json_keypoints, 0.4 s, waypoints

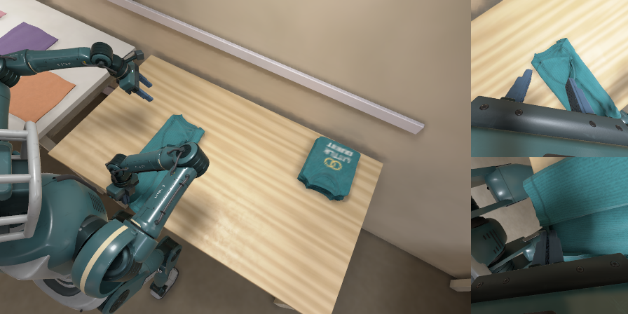R 206 24 821, -33 0 -94, 94 -4 -33, 2. L 562 111 1055, 30 -36 -88, -76 -64 0, 60. Base. Camera 110 -490 1844, 42 20 -89, 49 -87 3
{"right": {"points": [245.6, 23.4, 934.6, 195.4, 23.9, 825.1, 216.6, 23.1, 817.6]}, "left": {"points": [526.2, 154.2, 1161.1, 532.0, 85.1, 1055.4, 592.8, 136.4, 1055.2]}, "base": [0.0, 0.0, 0.000]}

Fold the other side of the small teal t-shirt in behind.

{"right": {"points": [242.7, 25.1, 932.7, 189.2, 27.0, 824.9, 207.8, 26.1, 817.5]}, "left": {"points": [526.3, 154.3, 1161.1, 532.1, 85.2, 1055.4, 592.9, 136.5, 1055.2]}}
